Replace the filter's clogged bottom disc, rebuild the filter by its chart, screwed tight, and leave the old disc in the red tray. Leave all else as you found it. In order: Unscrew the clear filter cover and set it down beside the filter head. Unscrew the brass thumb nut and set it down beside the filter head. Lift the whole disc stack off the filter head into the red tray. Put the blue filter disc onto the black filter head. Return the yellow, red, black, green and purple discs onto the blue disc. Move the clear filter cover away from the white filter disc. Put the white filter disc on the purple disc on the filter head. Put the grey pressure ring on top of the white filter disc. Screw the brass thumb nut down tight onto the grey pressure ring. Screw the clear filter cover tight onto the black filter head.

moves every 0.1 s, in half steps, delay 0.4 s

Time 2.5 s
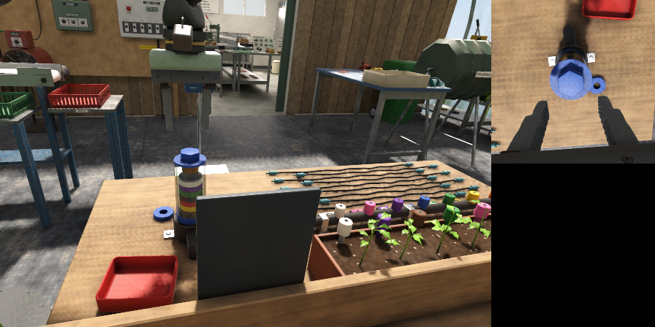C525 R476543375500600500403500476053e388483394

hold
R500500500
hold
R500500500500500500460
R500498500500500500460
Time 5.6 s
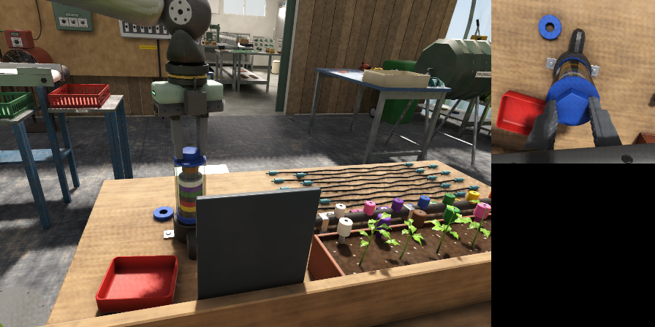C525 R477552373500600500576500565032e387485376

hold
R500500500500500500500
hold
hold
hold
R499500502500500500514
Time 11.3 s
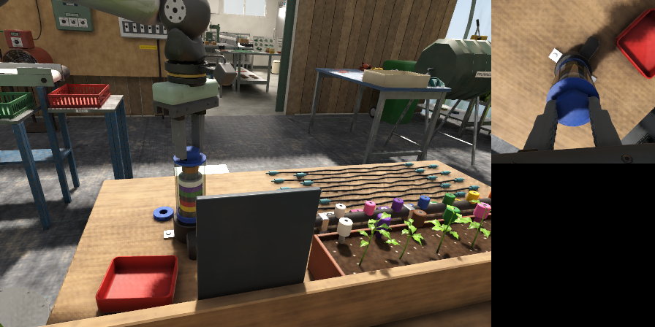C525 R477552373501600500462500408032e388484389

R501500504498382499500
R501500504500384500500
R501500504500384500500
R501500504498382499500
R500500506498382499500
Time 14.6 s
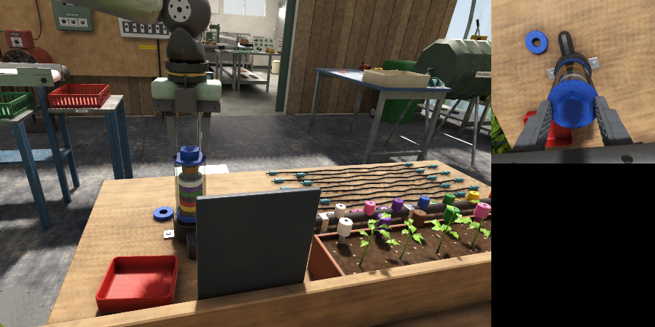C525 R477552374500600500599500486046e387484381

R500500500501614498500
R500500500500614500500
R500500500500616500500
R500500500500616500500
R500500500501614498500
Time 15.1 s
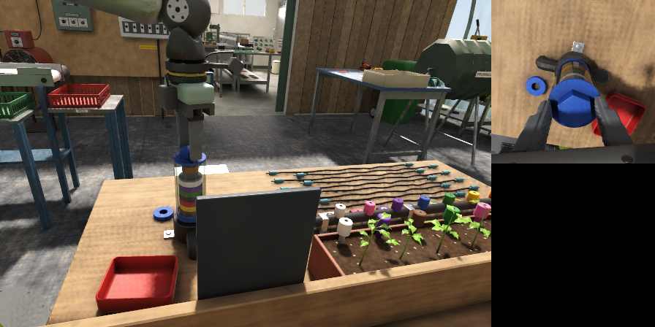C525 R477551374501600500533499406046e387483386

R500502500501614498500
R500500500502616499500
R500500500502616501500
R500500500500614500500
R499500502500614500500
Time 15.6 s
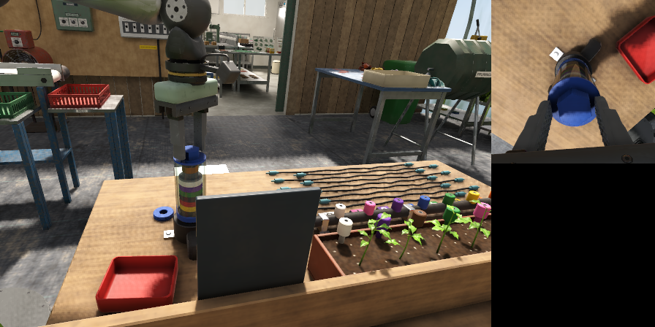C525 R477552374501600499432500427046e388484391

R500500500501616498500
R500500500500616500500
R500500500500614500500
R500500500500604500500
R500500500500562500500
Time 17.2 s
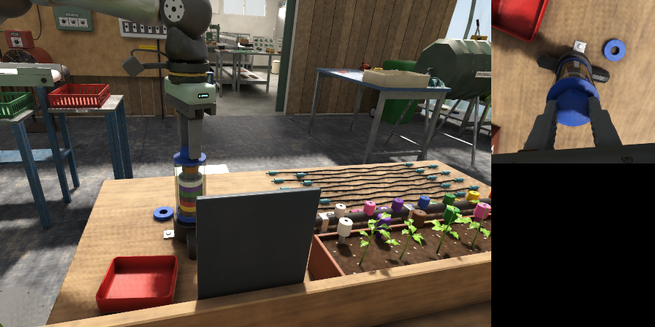C525 R477551373500600500445501583032e390487399

R498498501499384502500
R498498501499382502500
R499498502499382502500
R499498502499384502500
R499498502499384502500
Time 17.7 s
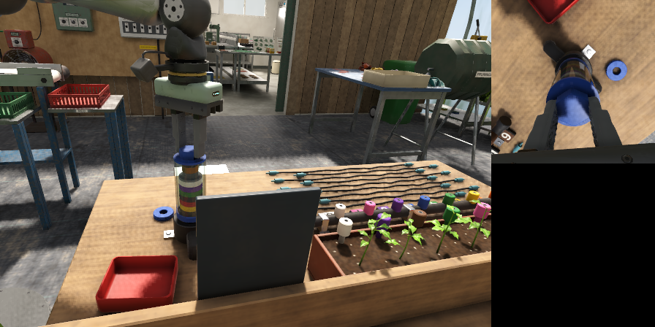C525 R477551374501600500404501529032e389485395

R499498502498384501500
R499498502498384501500
R499500502498384501500
R501500502498386501500
R501500502498386501500
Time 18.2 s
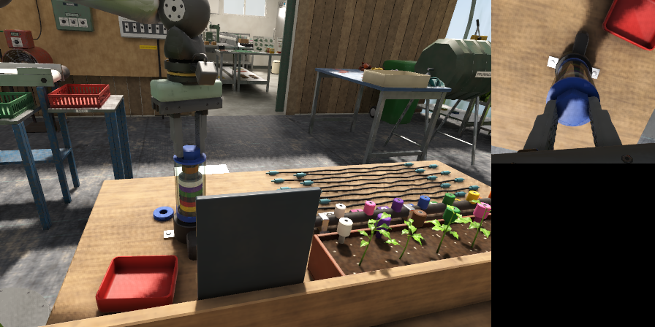C525 R477551374501600500431501427032e388483390

R501500502498384501500
R501500504498384499500
R501500504498384499500
R501500504498384499500
R501500504498384499500
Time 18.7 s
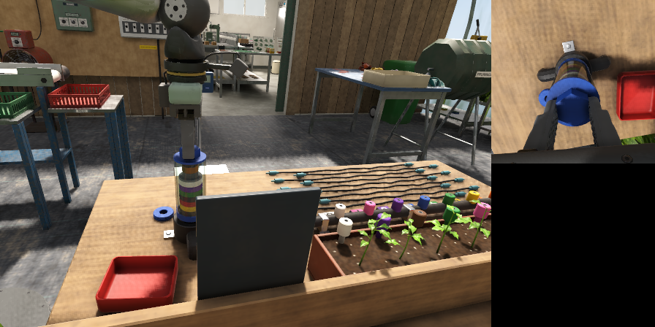C525 R477551373500600501522501402032e387483385

R501500504498384499500
R500500506498384499500
R498500506498384499500
R498500506500384500500
R498500506500384500500
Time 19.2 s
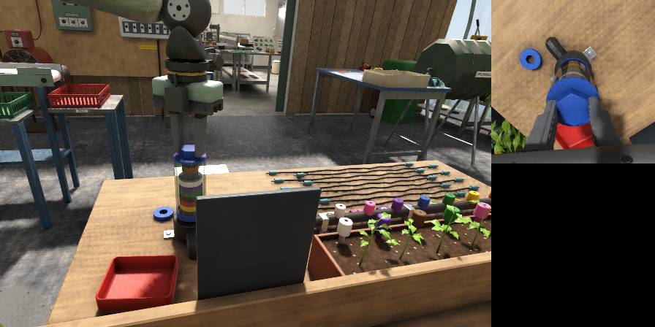C525 R477551373500600500599500485032e387484379

R498500506500396500500
R498500506500438500500
R499500504500478500500
hold
hold
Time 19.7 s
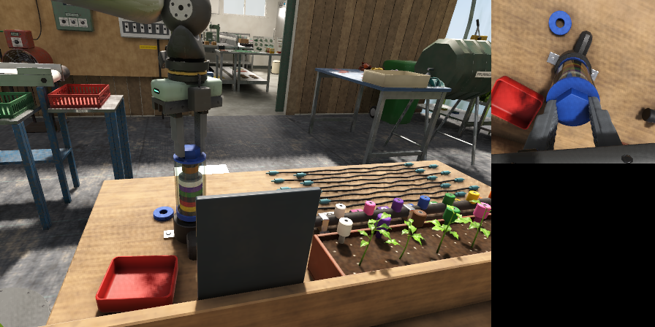C525 R477551373500600500560500580032e386485375

R500500500500500500500
hold
hold
hold
R500500500500500500514
hold
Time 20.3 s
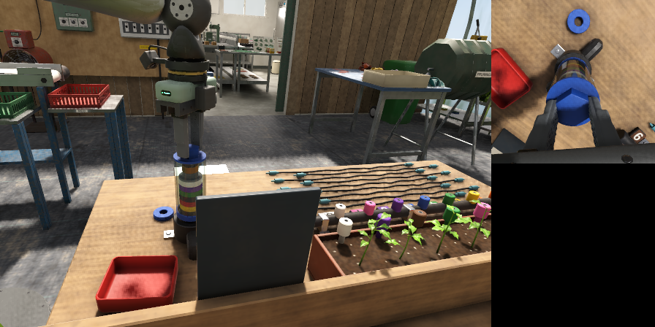C525 R477551373500600500543500590032e386486374

R500500500
hold
R500500500500508500500
R499500502500546500500
R499500504500590500500
R497500503500610500500
R499500502500614500500
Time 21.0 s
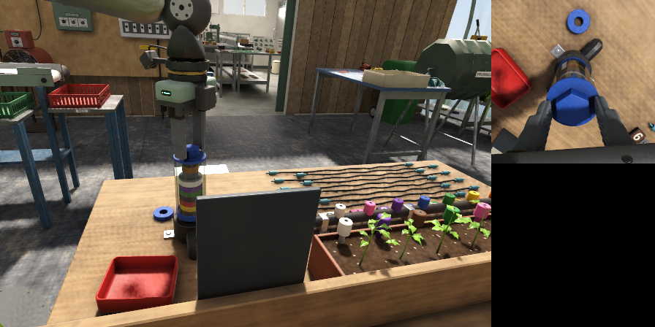C525 R477551373500600500544500590046e386486374

R500498500500616500500
R500500500500616500500
R498500499500614500500
R500500500500614500500
R500500500500616500500
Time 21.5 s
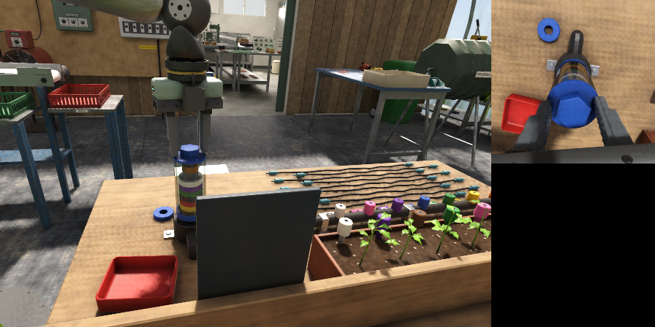C525 R477551374500600500594500534046e386484378

R500500500500616500500
R500500500501614498500
R501500498501614498500
R500500500500616500500
R500500500500616500500
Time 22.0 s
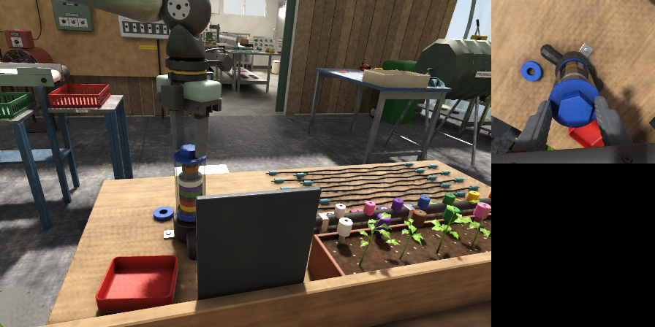C525 R477551374500600500565500424046e387484384

R500500500500614500500
R500500500500614500500
R500500500500614500500
R500500500501616498500
R500500500501616498500
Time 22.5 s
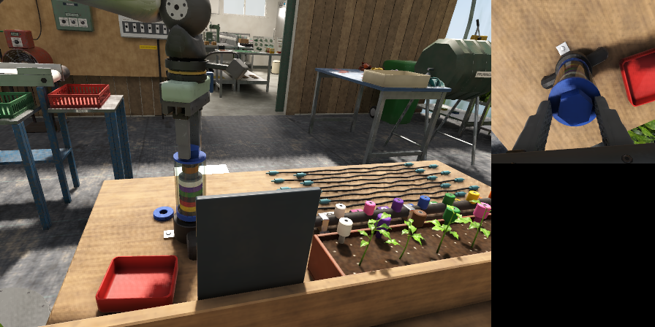C525 R477551374500600500473500404046e388483389

R500502500500614500500
R500502500500614500500
R500500500501616498500
R500498500501616498500
R501500498500610500500
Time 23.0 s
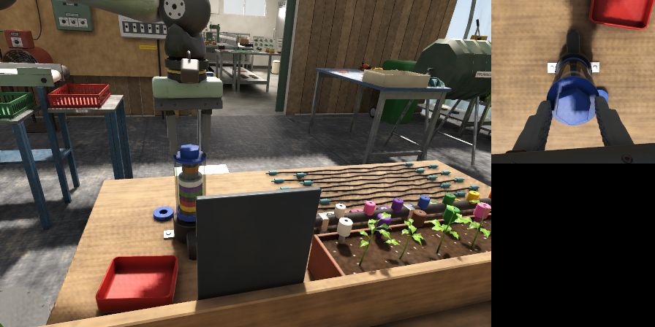C525 R477551374500600500400500490046e389485395

R500500500500570500500
R498500499500526500500
hold
hold
R500500500500498500460
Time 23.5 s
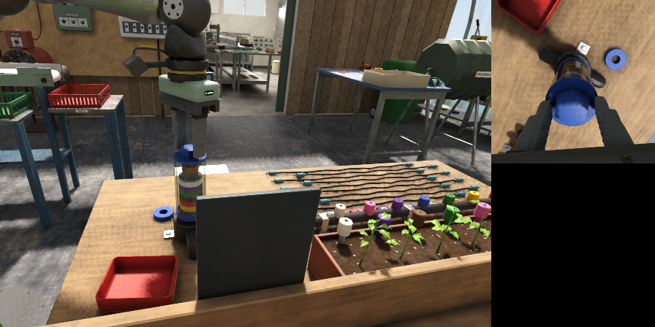C525 R477551374500600500441500581046e390486399

R500500500500500500460
R500500500500500500460
R499500504
R499500504500494500500
R499500504500456500500
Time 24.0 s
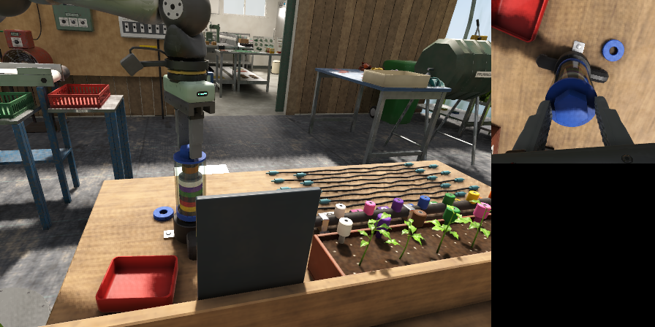C525 R477551373500600500445501583032e390486399

R499500504502412501500
R499500504499390502500
R499500504499386502500
R499500504499384502500
R499500504499384502500
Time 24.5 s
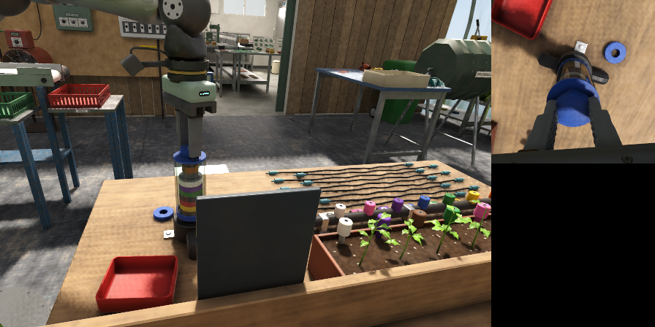C525 R477551373501600500428501569032e389485397

R499500504499384502500
R499500504499384502500
R499500504499384502500
R499500504499384502500
R499500504499384502500
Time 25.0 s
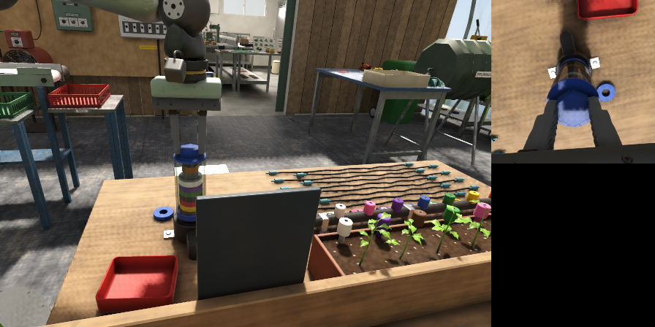C525 R477551373501600500405501470032e388484392

R499500504498384501500
R499500504498386501500
R499500504498386501500
R499500504498384501500
R499500504498384501500
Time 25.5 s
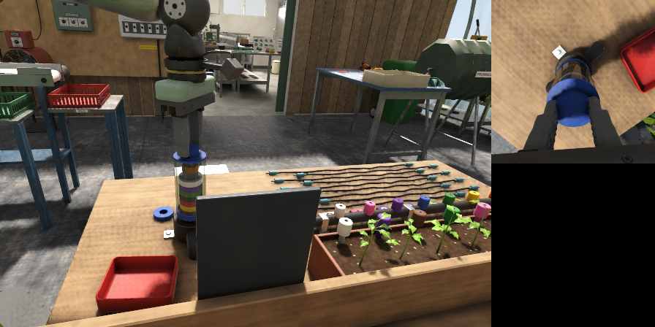C525 R477550373501600501481501402032e387483387

R499500504498384499500
R499500504498384499500
R499500504498384499500
R501500504498384499500
R501496504498384499500
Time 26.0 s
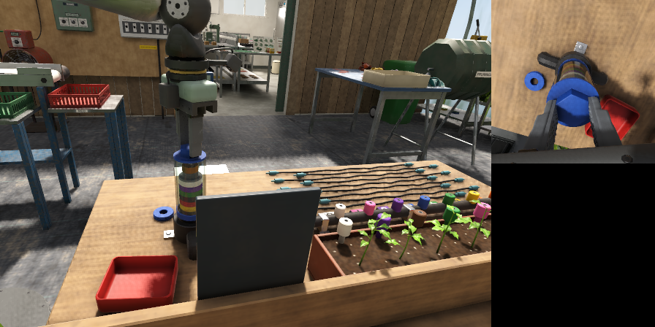C525 R477550373500600501577501436032e387484382

R501494504498390499500
R499492502499428498500
R500496500502474499500
hold
R500500500500500500500
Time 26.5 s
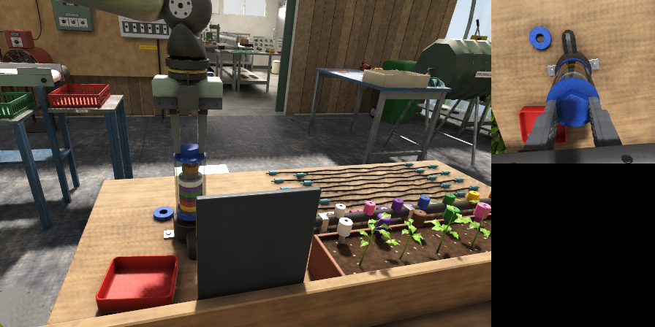C525 R477550374500600500592500538032e387485378

hold
hold
R500492500e501494502
R500478500e501478502
R500462500e502464501
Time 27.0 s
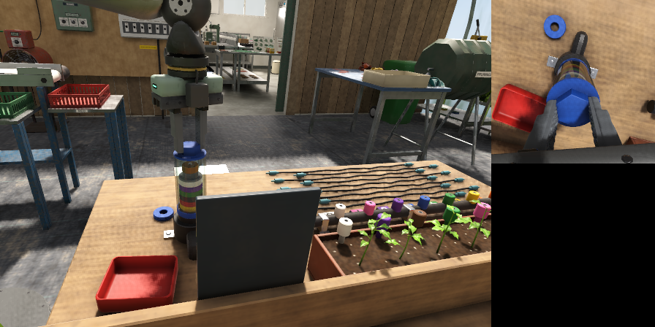C525 R477549374500600500582500557032e386484377

R500450500e500460500
R500452500e502462501
R500458500e502462501
R500462500e502462501
R500464500e500462500
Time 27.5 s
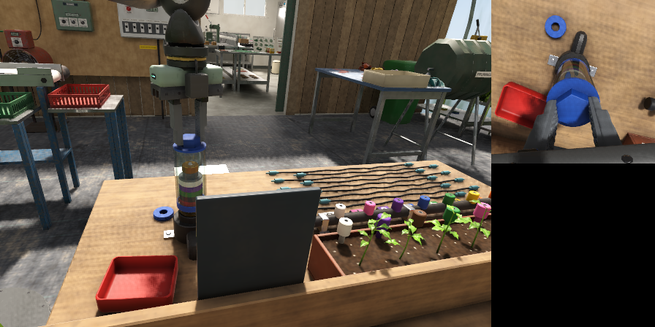C525 R477543374500600500582500557032e386478377

R500464500e500462500
R500474500e501464498
Re501478498
hold
hold
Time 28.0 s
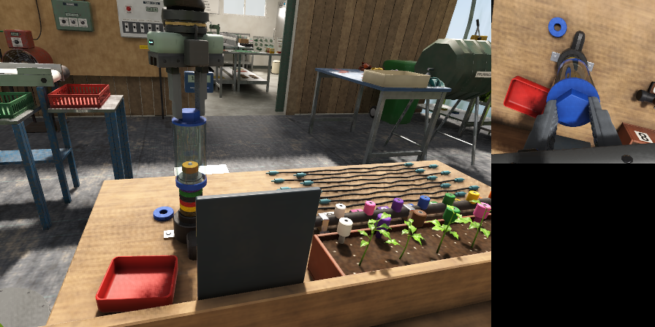C525 R477532374501600500582500557032e386467377

R500496500
hold
R500494500500502500500
R500480500500514500500
R499464502500530500500
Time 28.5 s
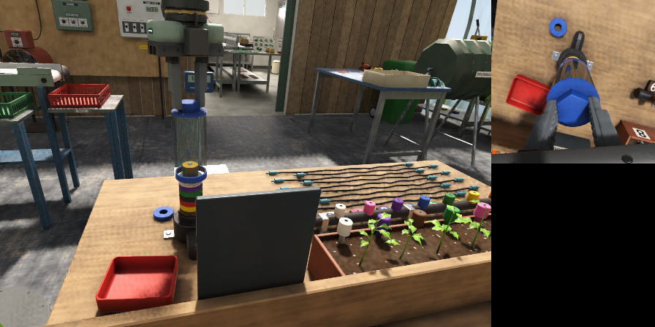C525 R477530374500600500582500557032e386465377

R499454510500546500500
R503454526500558500500
R504470549500564500500
R506490571500566500500
R508500579500566500500
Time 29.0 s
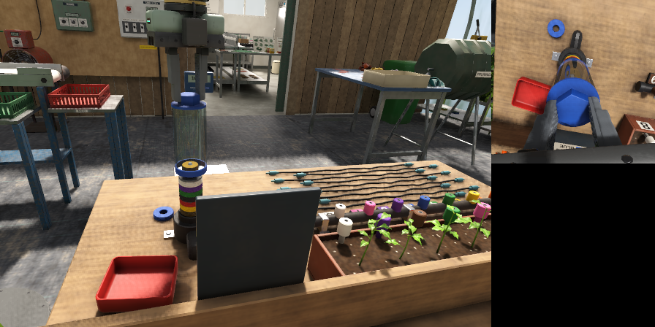C525 R477524374501600500590500543032e386464379

R508504579500564500500
R507512569500562500500
R504526557502560501500
R503546545502562501500
R504560537500566500500
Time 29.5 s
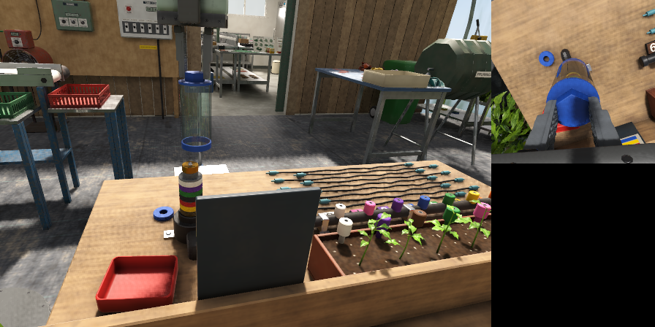C525 R478519391500600500599500484032e388464390

R504570530500568500500
R502572528501566498500
R501574523501566498500
R502576521500566500500
R501578517500566500500
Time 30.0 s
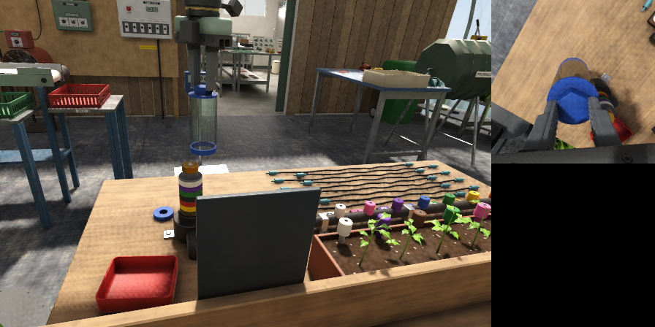C525 R479531404500600500572500430032e390466398

R500576513500564500500
R500562508500554500500
R501550504500542500500
R499538502500524500500
R500528500
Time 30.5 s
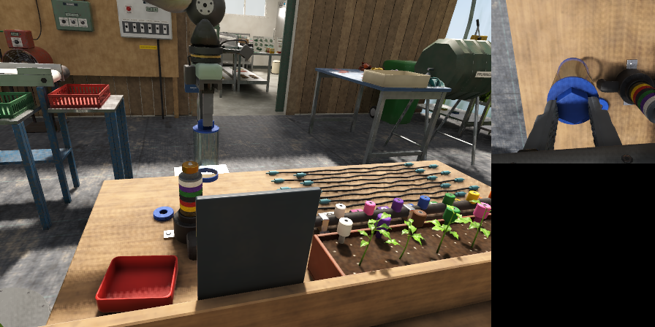C525 R480552410500600500517500401032e393472403

R501514498500502500500
hold
hold
R500500500500500500500
hold
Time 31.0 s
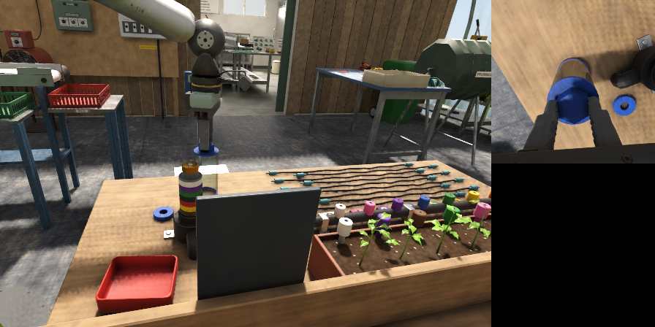C525 R480562411500600500491500400032e394475405

hold
hold
R502500501500500500519
hold
R500500500
hold
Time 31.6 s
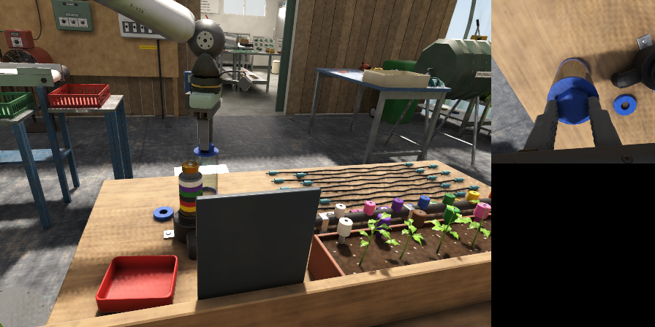C525 R480562411500600500490500400032e394475405

hold
R501486498
R499470496500504500494
R497470482500522500500
R497480468500540500500
